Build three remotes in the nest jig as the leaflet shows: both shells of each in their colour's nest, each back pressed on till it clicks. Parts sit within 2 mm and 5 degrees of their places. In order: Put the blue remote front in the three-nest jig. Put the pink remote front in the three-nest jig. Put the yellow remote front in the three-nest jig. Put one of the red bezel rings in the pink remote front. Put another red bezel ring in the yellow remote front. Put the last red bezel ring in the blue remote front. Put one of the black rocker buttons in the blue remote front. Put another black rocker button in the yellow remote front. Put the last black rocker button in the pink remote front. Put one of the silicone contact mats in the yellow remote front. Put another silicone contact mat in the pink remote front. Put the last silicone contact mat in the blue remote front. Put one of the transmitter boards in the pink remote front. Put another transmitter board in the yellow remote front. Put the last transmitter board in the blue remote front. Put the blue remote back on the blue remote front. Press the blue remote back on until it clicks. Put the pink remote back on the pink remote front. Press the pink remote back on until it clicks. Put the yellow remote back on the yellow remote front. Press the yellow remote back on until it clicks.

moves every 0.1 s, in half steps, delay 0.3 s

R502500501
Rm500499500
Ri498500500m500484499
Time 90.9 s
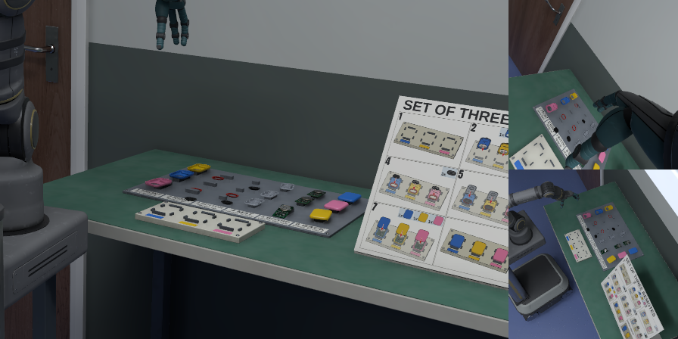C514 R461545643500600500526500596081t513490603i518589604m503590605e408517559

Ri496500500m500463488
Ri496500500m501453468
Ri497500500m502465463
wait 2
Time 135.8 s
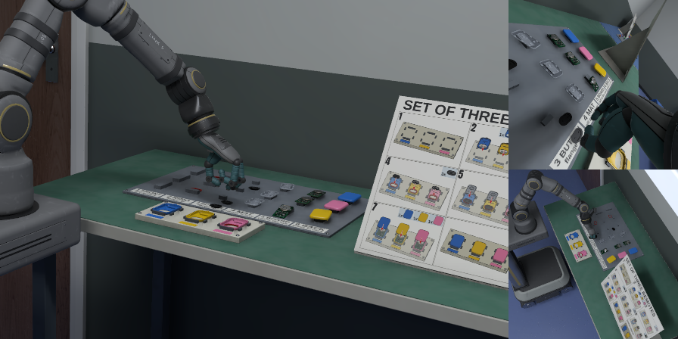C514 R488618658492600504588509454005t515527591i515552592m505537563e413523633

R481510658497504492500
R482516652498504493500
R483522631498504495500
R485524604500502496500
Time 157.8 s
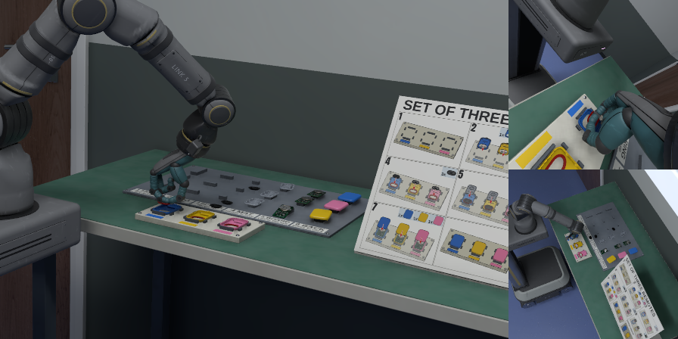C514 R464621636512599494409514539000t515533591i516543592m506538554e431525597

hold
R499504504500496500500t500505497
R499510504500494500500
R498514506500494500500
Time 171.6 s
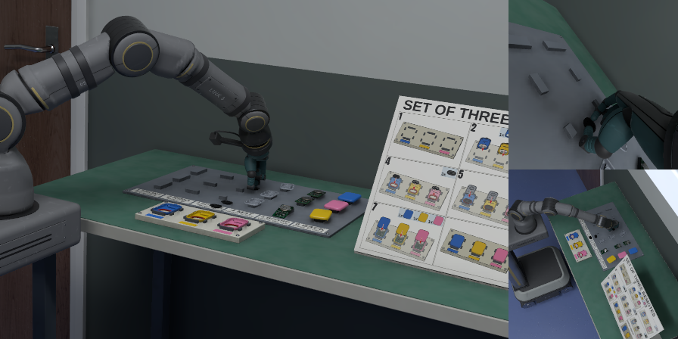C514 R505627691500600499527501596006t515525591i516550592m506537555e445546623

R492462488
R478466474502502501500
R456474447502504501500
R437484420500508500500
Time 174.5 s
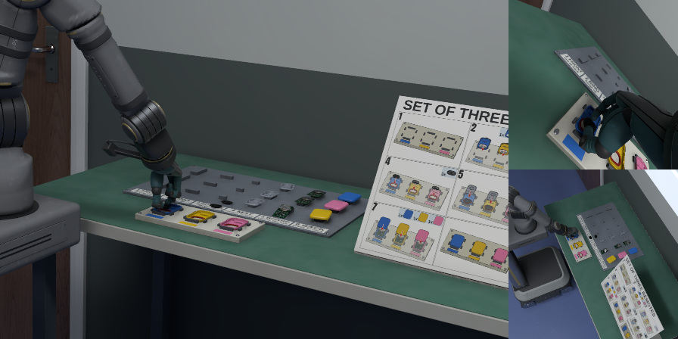C514 R462624638500600500544500590007t515525591i516550592m506538554e410516589

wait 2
Rt499503499i500496498
Rt500501500i500499500
Rt500499500i500501500
Rt500498500i500502500
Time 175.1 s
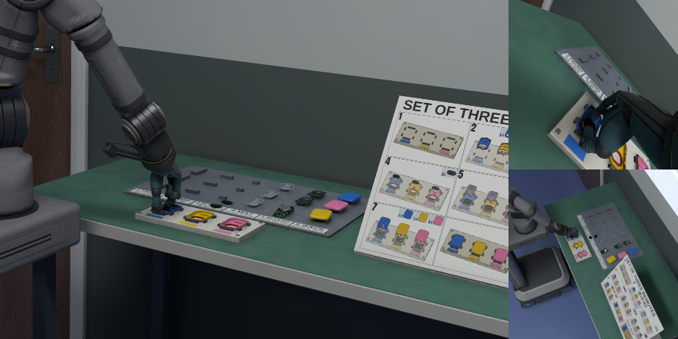C514 R462624638500600500544501590007t515525591i516550592m506538554e411517588

Rt500497500i500503500
Rt499494500i499508500m500499503
Rt498490500i498513499m500499505
Rt498487501i498515499m500499506
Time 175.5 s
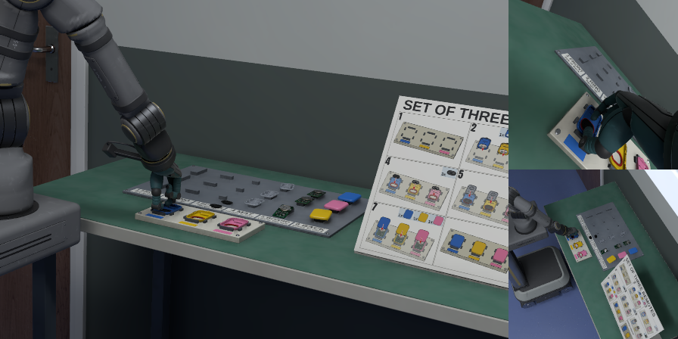C514 R462624638500600500544501590009t515523591i515552592m506538554e411517588

Rt498491500m500500505
Ri499506500
Rt500499499
hold
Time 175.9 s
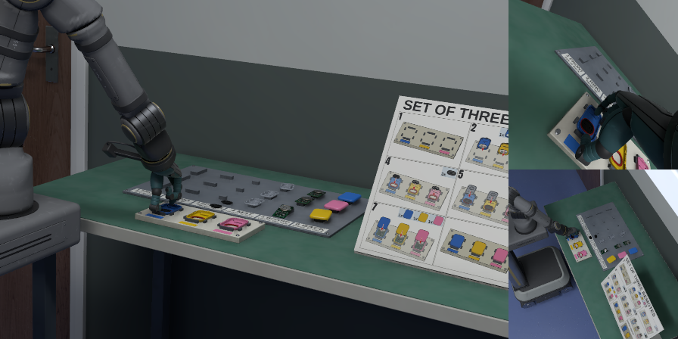C514 R462624638500600500544501590027t513512591i513566591m506536560e411517588

hold
R502492501
R502484501
R502482501
R499484502
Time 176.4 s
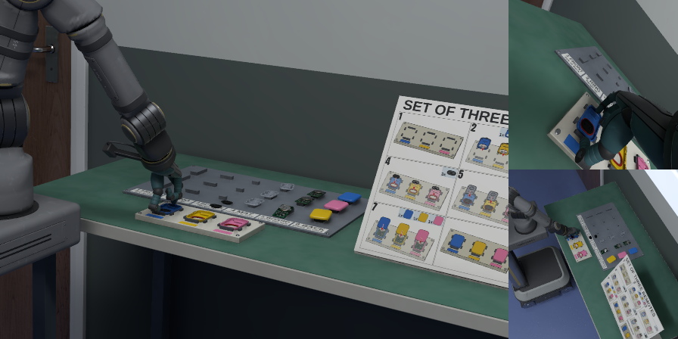C514 R462624638500600500544501590031t513509591i513569591m506537562e411517588

hold
hold
hold
hold
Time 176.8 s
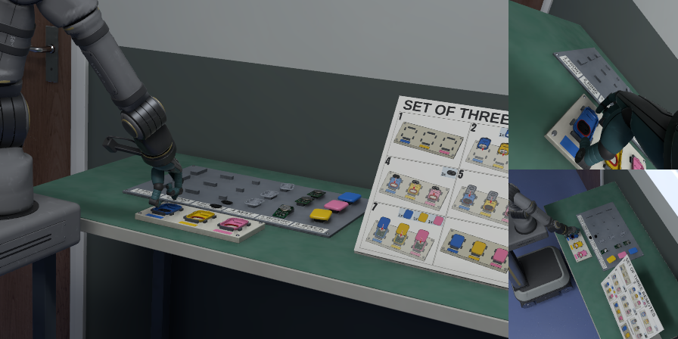C514 R462622638500600499544501590031t513509591i513569591m506537562e408515591

R503494503t500502500i500497500
R509490505t501508500i501492500
R527484519t501505500i501495500
R553484536t501505500i501495500
R587488557i500496500
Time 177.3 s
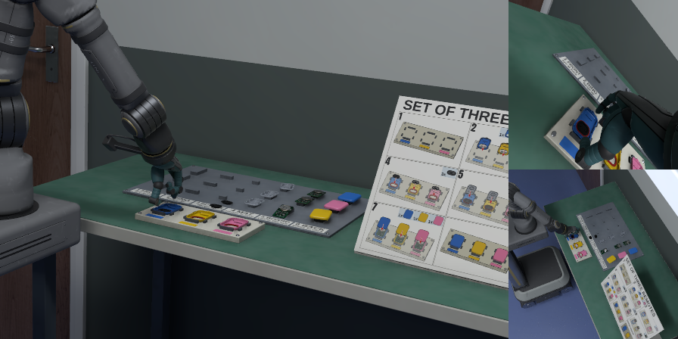C514 R462621638500600500544501590029t513510591i513568591m506537562e407515592

R609498572i500496500
R610512575t500501500
R595522565t500502500
R564524544t500500499i500498499
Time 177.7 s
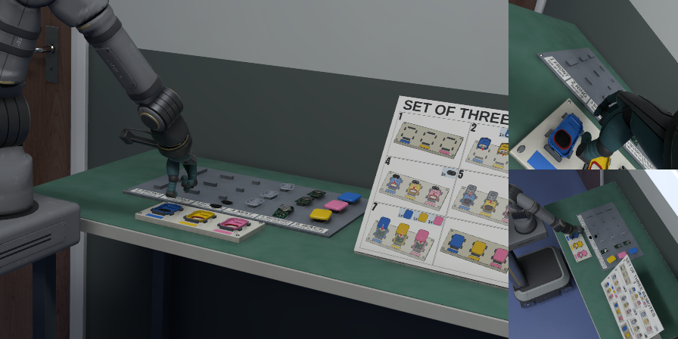C514 R471619644499600500544500590020t514516591i514561591m506537562e412516593

R536522525t500505498i501494498m500500499
R515514510t500500499i500499500m500500501
Rt500504499i500497499m500500499
Rt500499501i499503501m500500501
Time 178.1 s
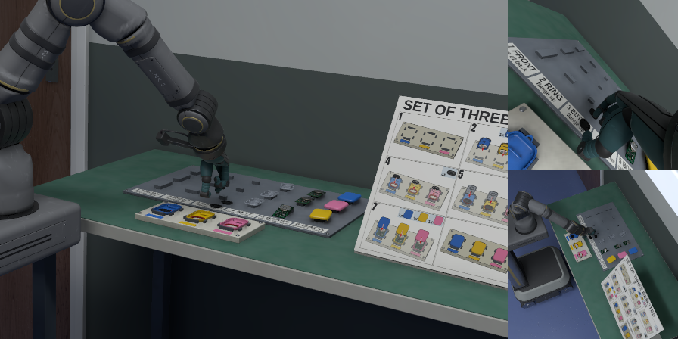C514 R484621653499600500544501590017t514518591i514559591m506537562e426522596

hold
hold
R499512504
R498522506i500501500
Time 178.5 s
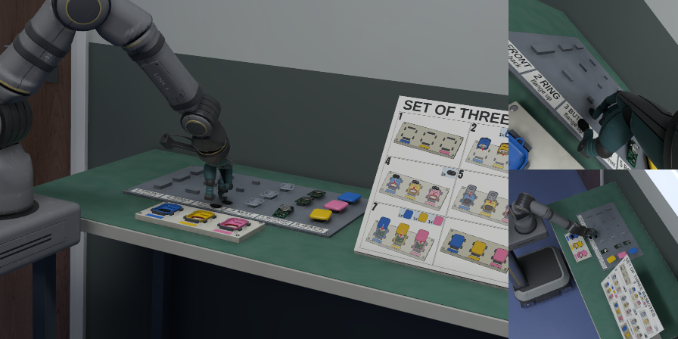C514 R486623654500600500544500590014t514520590i514557591m506537562e429524597

R499526504
R501524503
hold
hold
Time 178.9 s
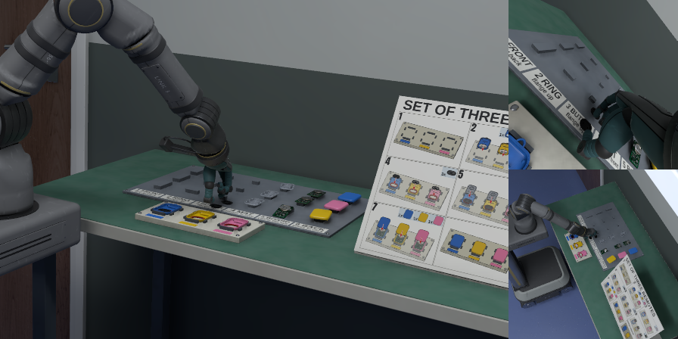C514 R486625655500600500545500590016t514519590i514559591m506537563e430525596

hold
hold
Rt500503500i500498500
Rt501505500i501495500
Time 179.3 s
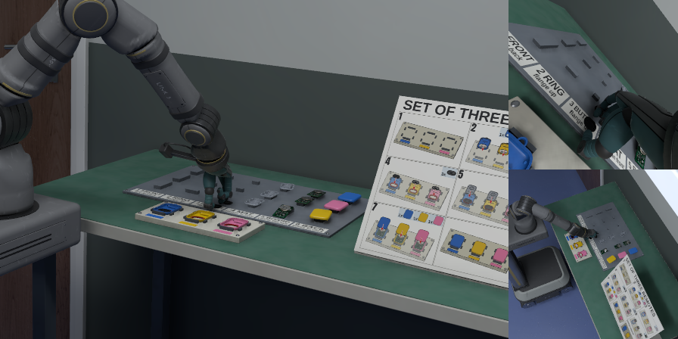C514 R486627655500600500544500590016t514519590i514559591m506537563e432527596

hold
Ri501495500
Rt500502500i500495500
hold
Rt500502500i500496500
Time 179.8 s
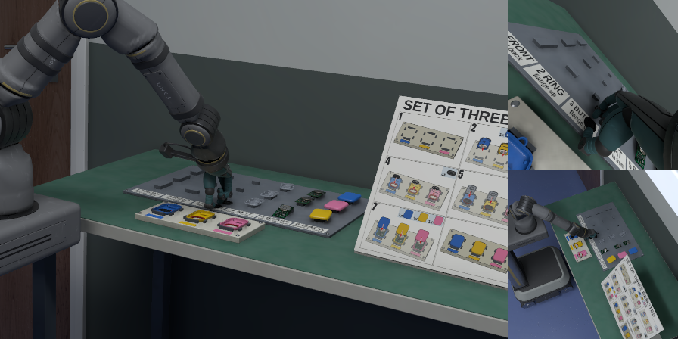C514 R486627655500600500544500590010t514523590i515555591m506537563e432527596

Rt500503500i500495500
Rt500499500i500499500
Rt500502498i500497498m500500498
Ri501497498m500500497
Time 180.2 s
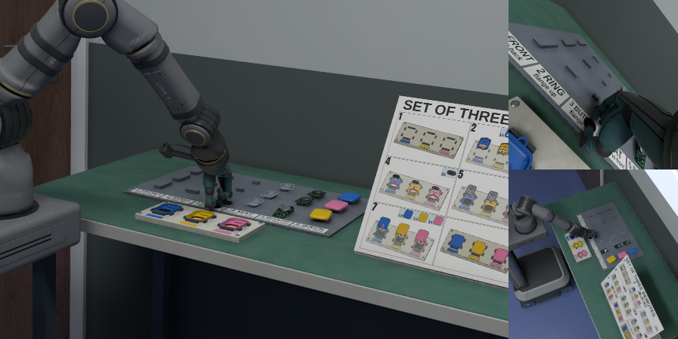C514 R486627655500600500544500590006t514525591i515551592m506537563e432527596

Rt501504498i501496498
Rm500500497
hold
Rm500500497
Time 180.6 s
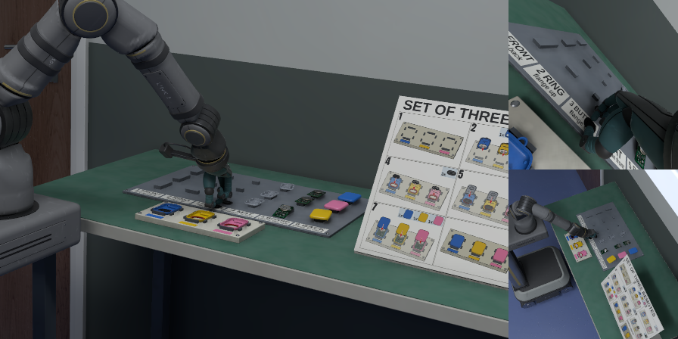C514 R486627655500600500544500590006t515525590i515550591m506537560e432527596

hold
hold
R499494502m500500498
R499486502
R500474500
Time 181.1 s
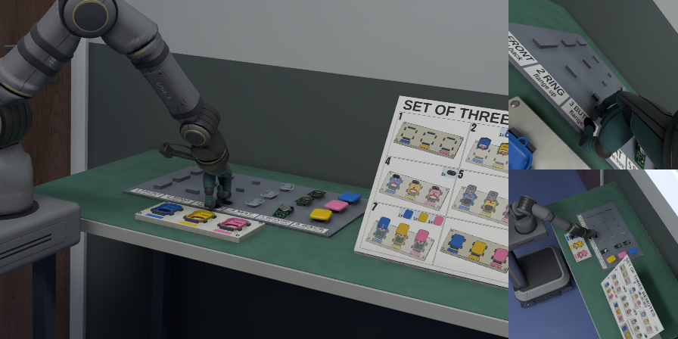C514 R486627655500600500544500590006t515525590i515550591m506537557e432527596

R499464497500498500500
R495460481
R489462457
R479474417500496500500
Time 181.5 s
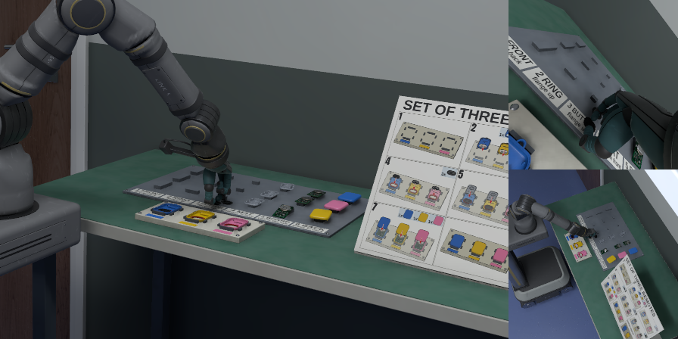C514 R486625655500600500544500590006t515525590i515550592m506537555e431526596

R470486385
R466500377499496502500
R469508391499496502500
R478512425
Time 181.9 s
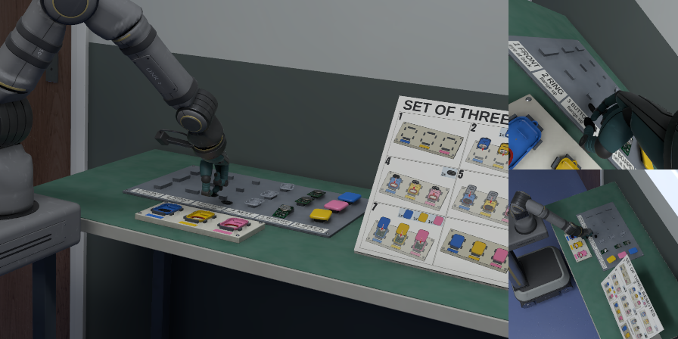C514 R484620649500600500543500590006t515525590i515550592m506537555e425522594

R486512458
hold
R498506495
hold
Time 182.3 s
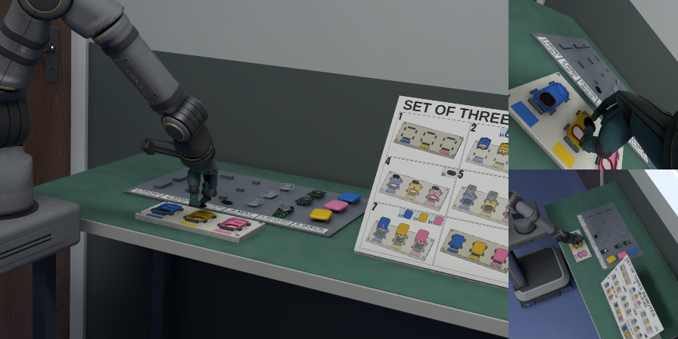C514 R479620630500600500542500591006t515525590i515550592m506537555e418520587

hold
hold
R501508503500496500500
R499514504501492498500
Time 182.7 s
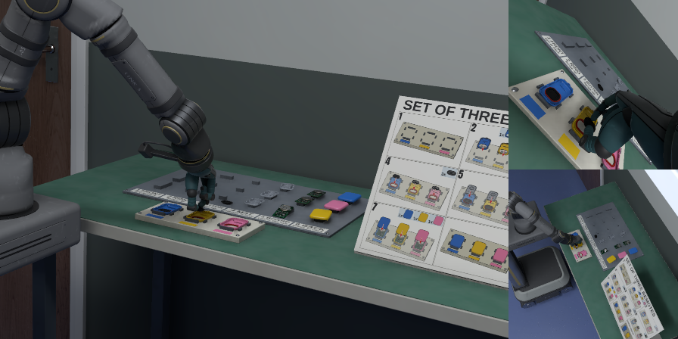C514 R479621629499600500541501591006t515525590i515550592m506537555e418520586

R499518504501492498500
R499516504
hold
hold
hold
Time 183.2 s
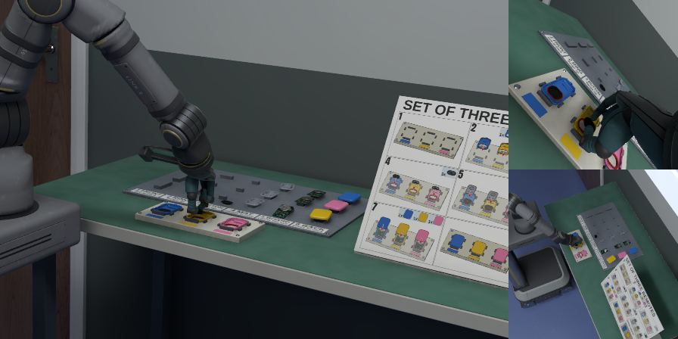C514 R479623629500600500539500592006t515525590i515550592m506537555e419521585

R502500501
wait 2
Rt499502499i500497498m500500499
Rt500501500i500499500m500500499
Rt500499500i500501500m500500501
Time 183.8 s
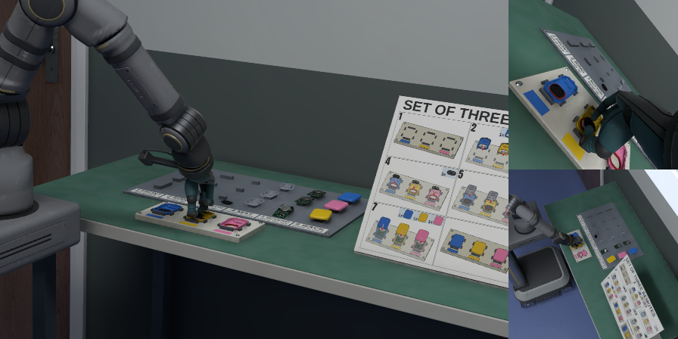C514 R479624629500600500538500593006t515525590i515550592m506537555e420522584

Rt500498500i500502500m500500501
Rt500497500i500503500
Rt500496500i500506500m500500501
Rt499491501i499511500m500500504
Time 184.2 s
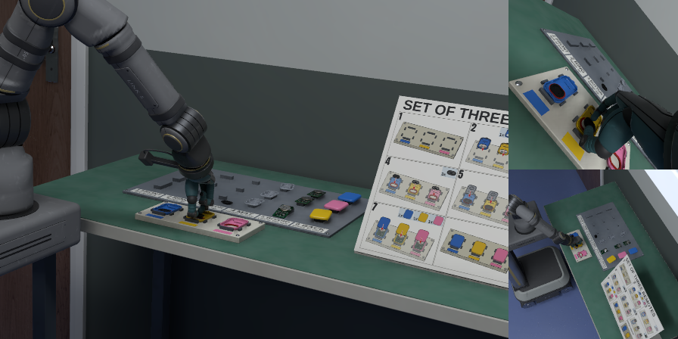C514 R479624629500600500538500593006t515525590i515550592m506537554e421522584

Rt498487501i498514500m500500505
Rt498491500i498513500m500500505
Rt499494500
Rm500500502
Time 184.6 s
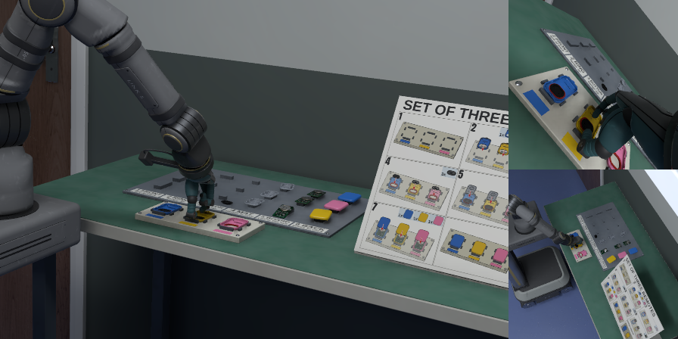C514 R479624629500600500538500593018t514518591i515559592m506537558e421522584

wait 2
R500492500
R499484502
R499482502
R499484502
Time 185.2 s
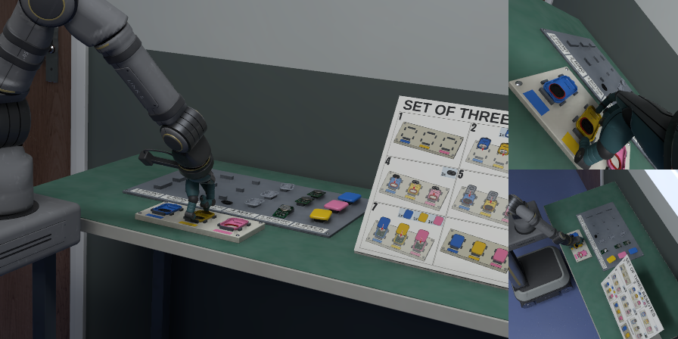C514 R479624629500600500538500593031t513509591i513570592m506537562e421522584

hold
R502494501
hold
hold
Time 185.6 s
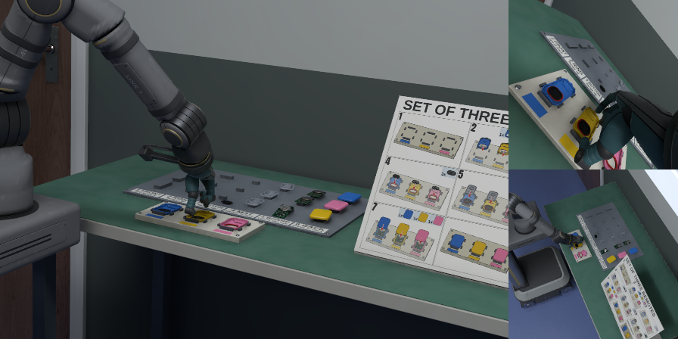C514 R479622629500600500538500593031t513509591i513570592m506537562e419521585

hold
R501496503t500502499i500497500
R502490505t501507499i501492500
R510486523500504500500t500506500i500498500
R519484546499510502500t500509499i501491498m500500499
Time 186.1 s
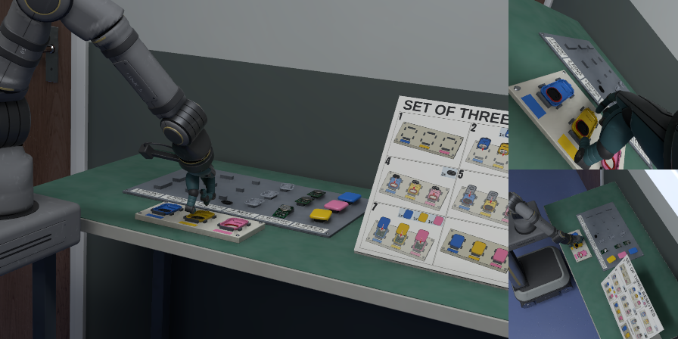C514 R479621629500600500538500593031t513509591i513570592m506537562e418520585

R532488579499518502500t500502500i500496500m500500501
R541494604499526502500t501501500i501496500
R547502621500530500500i500499501
R548508624500530500500t500501500
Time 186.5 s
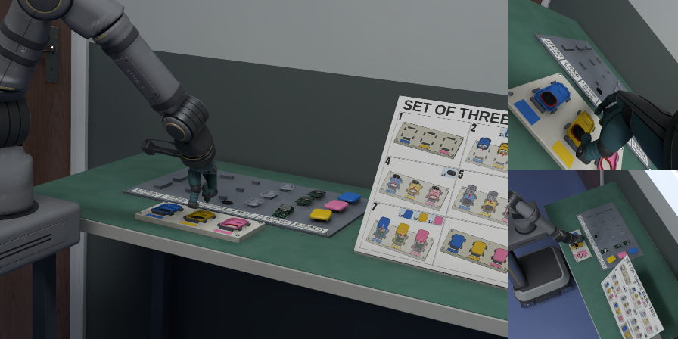C514 R480620632500600500539500592022t513516591i513564591m506537562e418520587

R543516611501526498500t500503499i501495499m500500499
R535520591501522498500t501510497i502489496m500500497
R524520561t500501500i500501500m499500500
R513516533
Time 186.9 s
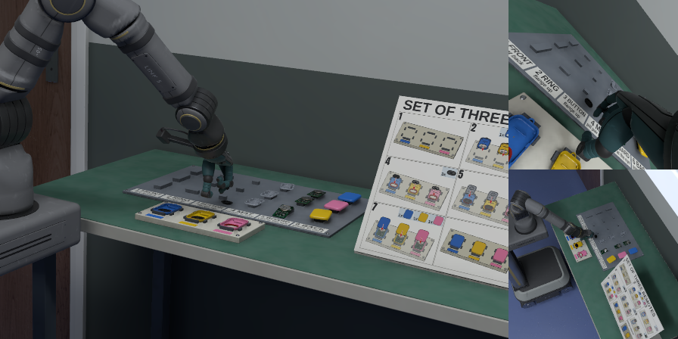C514 R486619647499600499551501586018t514517591i514560592m506537563e425521596

hold
R502504505500502500500
hold
hold
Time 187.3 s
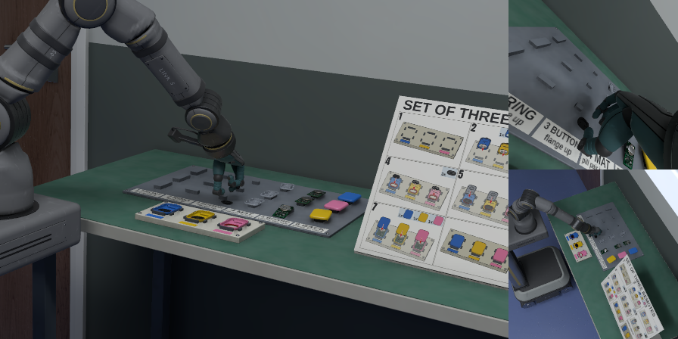C514 R491622660499600500560501580011t514522589i515555590m505537561e429524605

R500500500
hold
R500502500
R499512502501498498500
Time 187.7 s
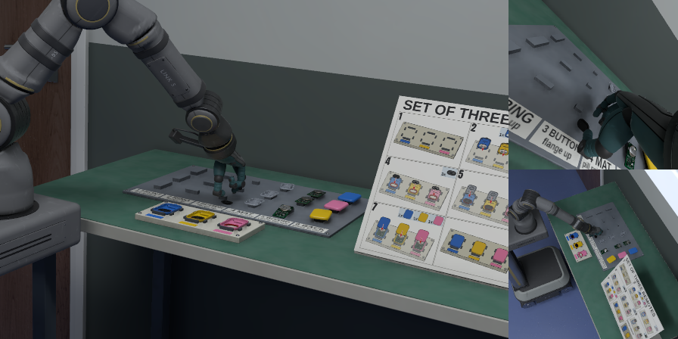C514 R491623661499600500561501579016t514520590i514560591m505537562e430524605

R497522503
R497526503
R497522503
R499514502
hold
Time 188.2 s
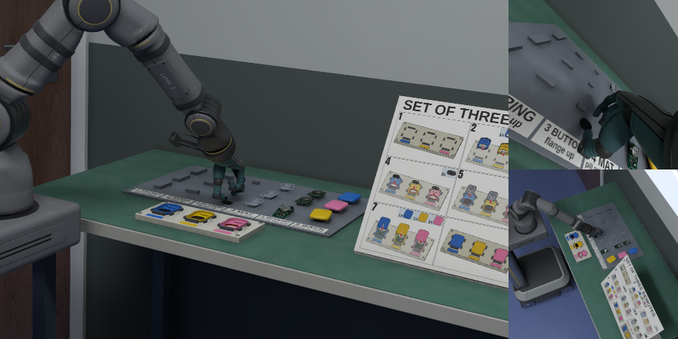C514 R491624661500600500560500580016t514520590i514560591m505537562e431525604

hold
hold
hold
R502500501t501505500i500495500
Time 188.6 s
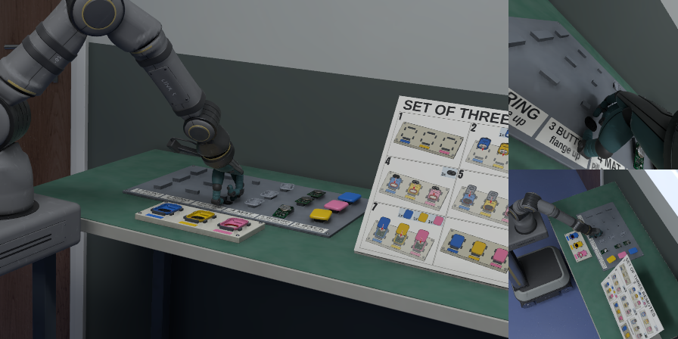C514 R491627662500600500560500580016t514520590i514560591m505537562e433527604

hold
Ri501495500
Ri500495500
Ri500495500
Rt500501500i500495500
Rt500502500i501495500
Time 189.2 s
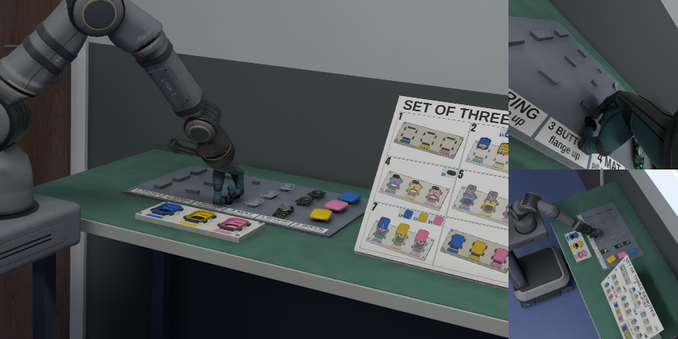C514 R491627662500600500560500580009t515524590i515555592m505537562e433527604

Rt500503500i501495500
Rt500501499i500498498
R500502500498500499500t500503498i500497497m501500497
hold
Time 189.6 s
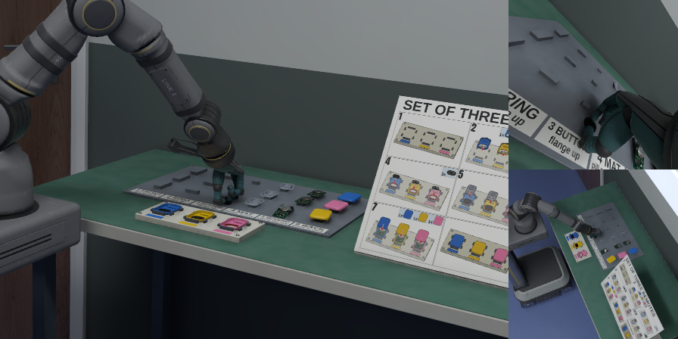C514 R491627662500600500560500580006t515525590i515551592m505537562e433527604

Rt501504499i501496499
R501500503m500500497
hold
hold
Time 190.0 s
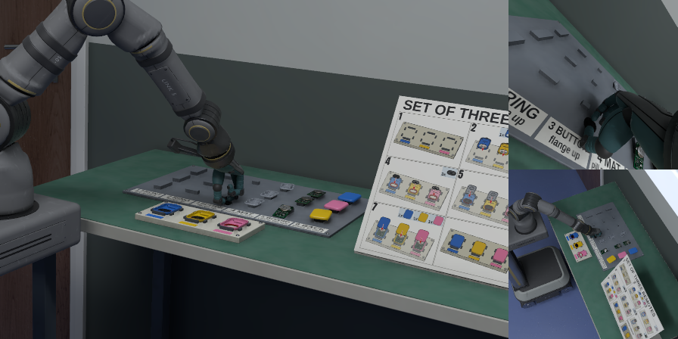C514 R491627662500600500560500580006t514525590i515550591m505537561e433527604

Rt500504498m500500497
hold
hold
R500494500
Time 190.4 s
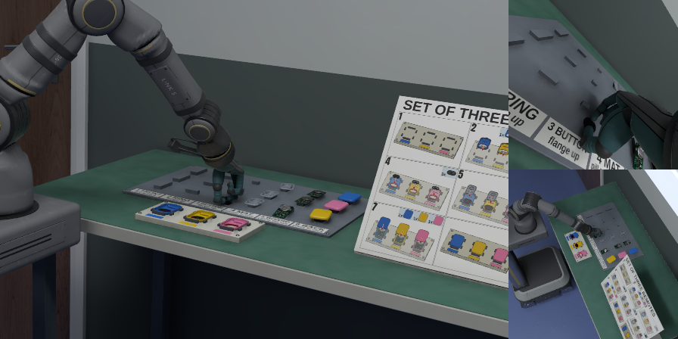C514 R491627662500600499560500580005t515525591i516550592m506537557e433527605

R500486500
R500474500
R501464498
R503460486500498500500
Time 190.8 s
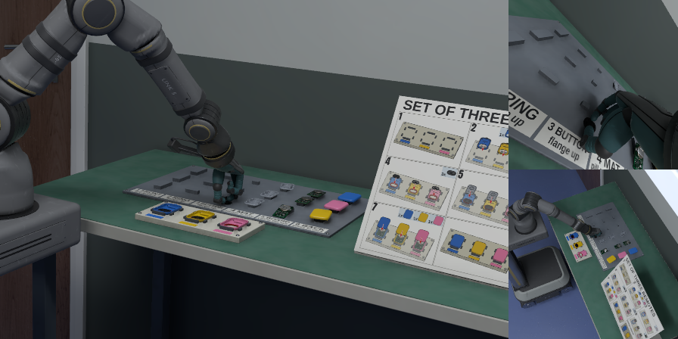C514 R491627662500600499560500580005t515525590i516550592m506537555e433527605

R503462469500496500500
R508472436500492500500
R508482407502490501500
R511492382501488503500
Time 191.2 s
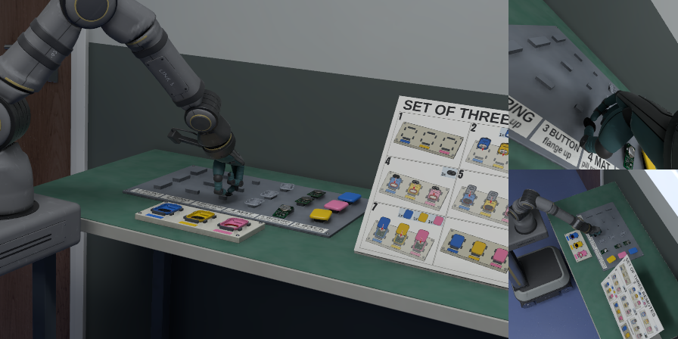C514 R491622661501600499560500580005t514525590i516550592m506537555e430524605

R511496371501486503500
R512500365499486502500
R512502370500486500500
R510508386500488500500
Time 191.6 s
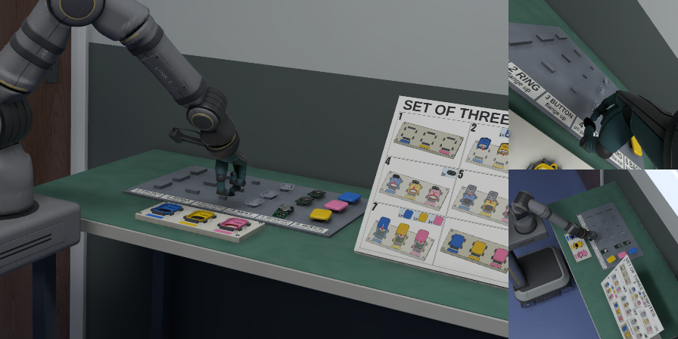C514 R493619649500600500556500583005t514525590i516550592m506537555e427523597

R508512409500490500500
R505514442
R503512469499496502500
hold
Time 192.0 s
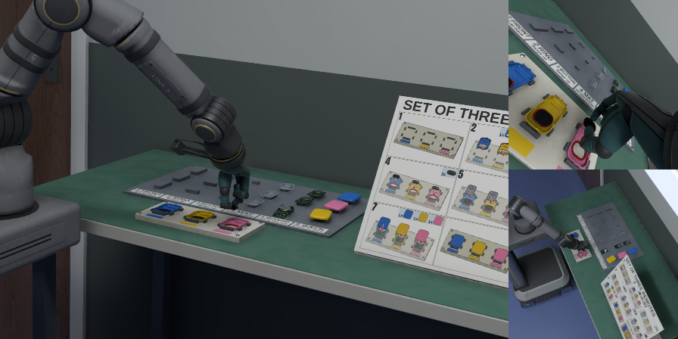C514 R495619626500600500549500587005t514525590i516550592m506537555e425524587

hold
R500502500
Rt501504498m500501499
hold
